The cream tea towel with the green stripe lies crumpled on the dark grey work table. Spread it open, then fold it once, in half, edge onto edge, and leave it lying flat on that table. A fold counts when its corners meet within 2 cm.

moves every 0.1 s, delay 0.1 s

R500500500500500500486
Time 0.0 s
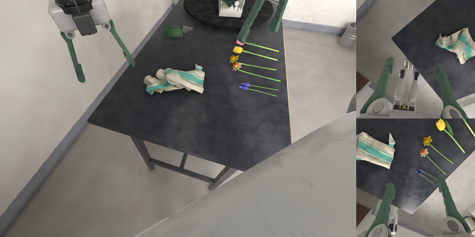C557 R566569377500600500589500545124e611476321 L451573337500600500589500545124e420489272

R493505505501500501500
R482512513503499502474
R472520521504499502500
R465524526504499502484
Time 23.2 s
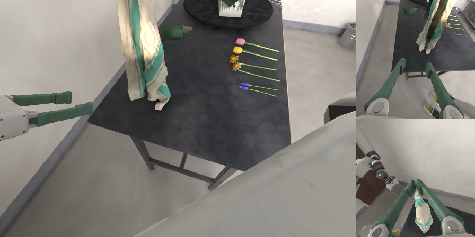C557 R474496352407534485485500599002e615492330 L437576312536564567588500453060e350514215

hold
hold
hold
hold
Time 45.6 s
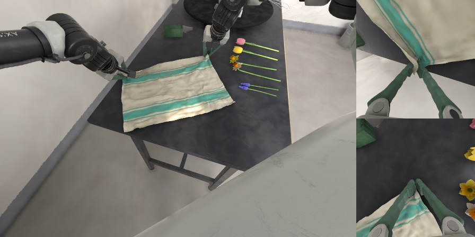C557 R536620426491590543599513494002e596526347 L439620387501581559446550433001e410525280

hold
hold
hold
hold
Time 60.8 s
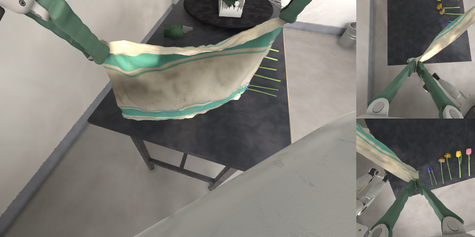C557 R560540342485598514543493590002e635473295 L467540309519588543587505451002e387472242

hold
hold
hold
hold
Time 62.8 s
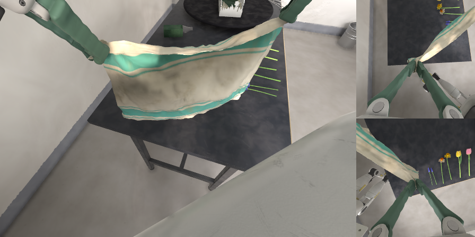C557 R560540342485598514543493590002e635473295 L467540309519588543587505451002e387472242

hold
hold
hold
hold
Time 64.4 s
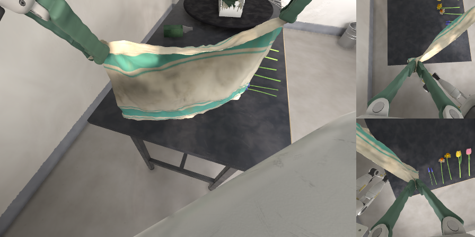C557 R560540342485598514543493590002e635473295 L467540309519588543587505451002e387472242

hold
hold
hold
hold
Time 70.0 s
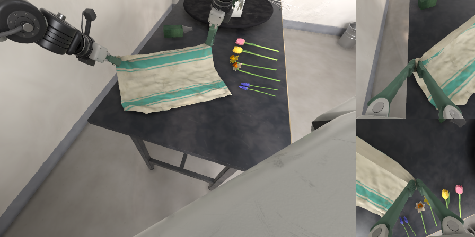C557 R535598415494597525543480588002e586498343 L440598381520577561589511457002e390520270

hold
hold
R502491493 L502491492499500501500
R504482486500500501500 L505482485498500501500
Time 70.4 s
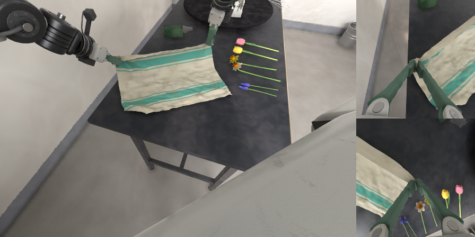C557 R535598414495597525543480588002e586498343 L440598381520577560589511457002e390520270

R507474479499500502500 L507473478496500501500
R508471476 L509470475496500501500
R508468475498500501500 L509468473496501501500e498471491
R508466473498500501500 L509467472496501501500
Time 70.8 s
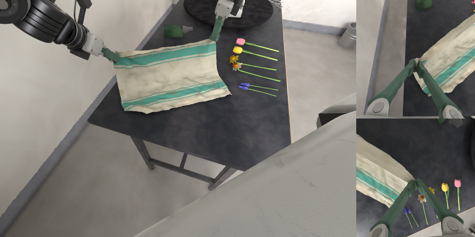C557 R538587406492597525543481588002e594492339 L443586372519580557589510456002e387513267

R509465472 L509465471496501501500
R509464471499500501500 L511465469496500501500
R509465471498500501500 L511466468495500501500
R509466471498499501500 L510467468495500501500
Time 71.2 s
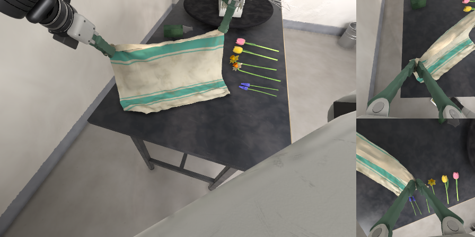C557 R542572394490597524544483588002e604485331 L447571359518583553589509455002e386501262

R507466472498499501500e515481479 L509467468495501501500e502472487
R506465472498500501500e512479477 L508467468495501501500e503471486
R505462471498500501500e509475473 L508465466494501501500e504472486
R505462470498500502500e510476472 L508466464494501501500e505474485
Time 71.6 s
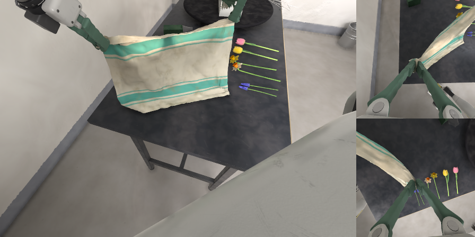C557 R545557382488597522543485589002e612478322 L451557345517586548588508454002e387490256

R505463470498500502500e509476470 L508467463494501501500
R505468470497500502500e510482473 L508471463494500502500
R505476470e511488476 L508478463494500502500
R506485471498499501500e513490476 L509486463494501501500
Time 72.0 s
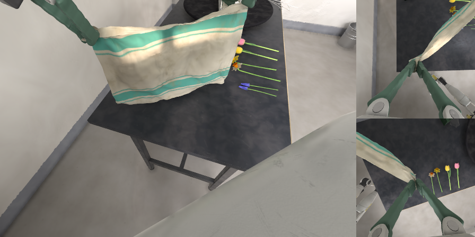C557 R547542369485597520544489589002e617468310 L454544329516590541588506453002e388479249

R506493469498499502500e517496479 L510496460494501501500
R506498467e521503482 L511502457494501501500
R508502465498500502500e521504480 L513507454494501501500
R508502464498500502500e521504478 L514509452494501501500
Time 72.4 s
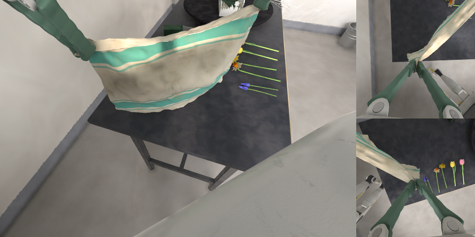C557 R550540353482597518543492590002e626467299 L459543309514593533587504451002e387474244

R508502466498499502500e521507483 L514509454494501501500
R507502470498499502500e519510488 L512510459494501501500
R505502478497500502500e514508490 L509508469494501501500
R503502485e508504492 L506506479494501501500
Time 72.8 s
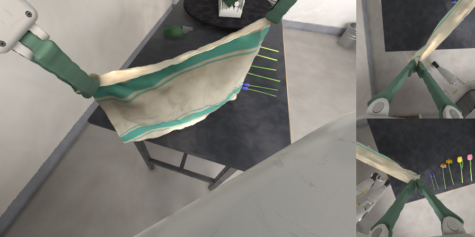C557 R553541342479597516543494590002e633470294 L464546293513595527587502450002e387473242

R501501493498499501500e504501495 L503503490496500501500
hold
R500500500500500500500
hold
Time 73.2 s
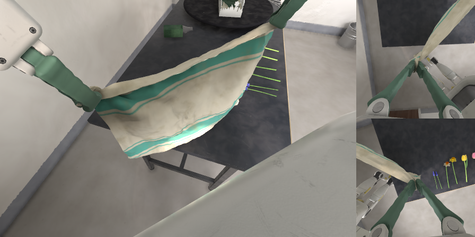C557 R553541339478597514543497590002e636471291 L465547289512597523587501450002e389472243

hold
hold
hold
hold
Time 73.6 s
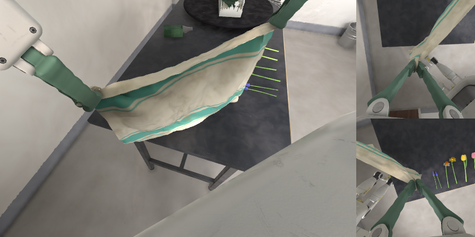C557 R553541339478597514543496590002e636471291 L465548289512597523587501450002e389472243

hold
hold
hold
hold
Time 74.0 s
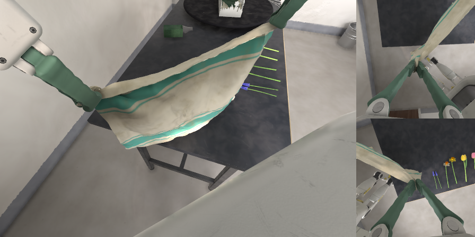C557 R553541339478597514543496590002e635471291 L465548289512597523587501450002e389472243

hold
hold
hold
hold
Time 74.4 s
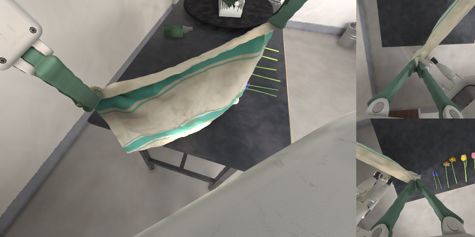C557 R553541339478597514543496590002e635471291 L465548289512597523587501450002e389472243

hold
hold
hold
hold
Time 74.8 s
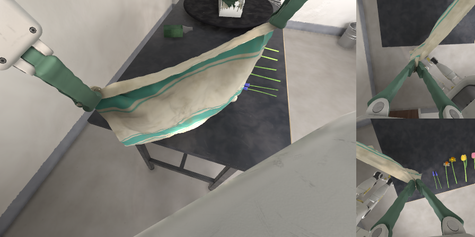C557 R553541339478597514543496590002e635471291 L465548289512597523587501450002e389472243

hold
hold
hold
hold
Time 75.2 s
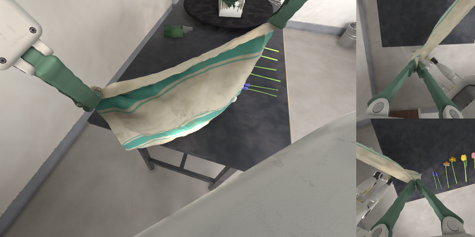C557 R553541339478597514543496590002e635471291 L465548289512597523587501450002e389472243

hold
hold
hold
hold
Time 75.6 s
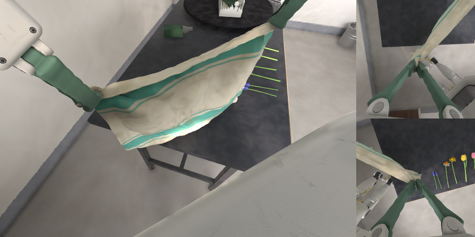C557 R553541339478597514543496590002e635471291 L465548289512597523587501450002e389472243

hold
hold
hold
hold
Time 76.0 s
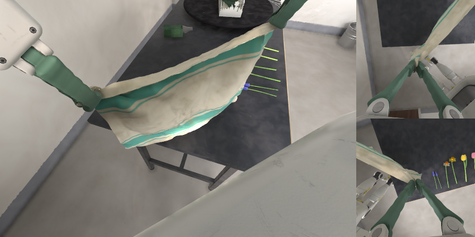C557 R553541339478597514543496590002e635471291 L465548289512597523587501450002e389472243

hold
hold
hold
hold
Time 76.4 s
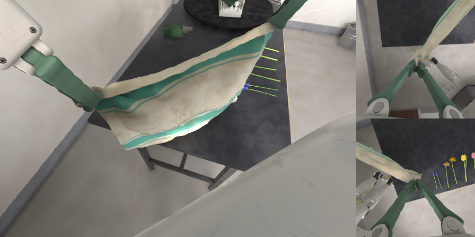C557 R553541339478597514543496590002e635471291 L465548289512597523587501450002e389472243

hold
hold
hold
R491510514500500499500 L491511515502500499500
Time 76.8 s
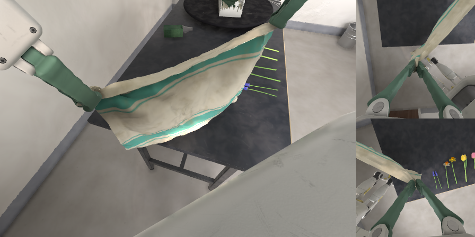C557 R553541339478597514543496590002e635471291 L465548289512597523587501450002e389472243

R482520527501500498500 L482522529505500498500
R479524534 L478526536505499498500
R481521535502501499500 L480522536506499499500
R486519533503501499500 L485519534506499499500e490517505
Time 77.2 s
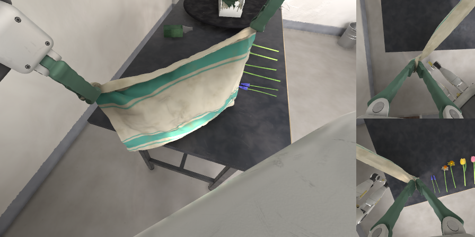C557 R546550351481597515543495590002e626468300 L458557302514595529587502451002e383481246

R488518533503500499500 L487517533506499499500e491517505
R487520538503500498500 L487518538507500499500e492519507
R485524544 L485521545507499498500e493522510
R486527546502501498500e473511532 L485522548507499498500e495523511
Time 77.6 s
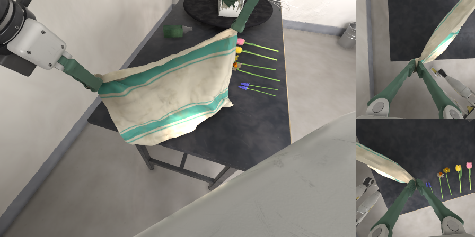C557 R541557365484597517543491590002e616467309 L452564317515592536587505451002e380486249

R489528545503501498500e476517533 L487521548507499498500e496523511
R492526540503500498500e479519530 L489520543507499499500e497522511
R493524535503500498500e482520527 L490517540507499499500e498520510
R494524531e483519523 L490517537507499499500e498520510
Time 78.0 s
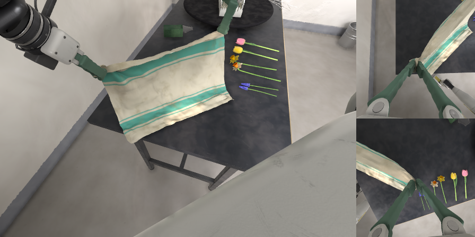C557 R536568382487597519543488589002e605472321 L446573335517588544588506453002e379496253

R493524529502500499500e485519521 L490517536506500498500e499519508
R493523528502500498500e485521521 L491518535506500498500
R493525528502501498500e482520520 L491519536506499499500
R492528531502501498500e481525521 L489522538506499499500
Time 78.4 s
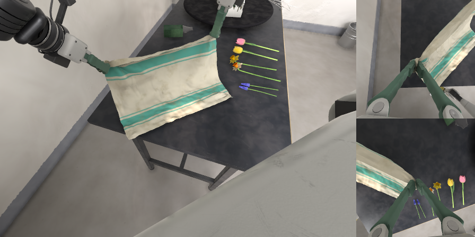C557 R534579395490597521543485589002e597481331 L442581351518584550589508454002e379504257

R491530534502500498500e480530522 L488525541506499498500
R491533534502500498500e478532521 L487529543506500498500
R491532533e478530518 L488528542506500499500
R493526526503501499500e483526514 L491524533505499499500
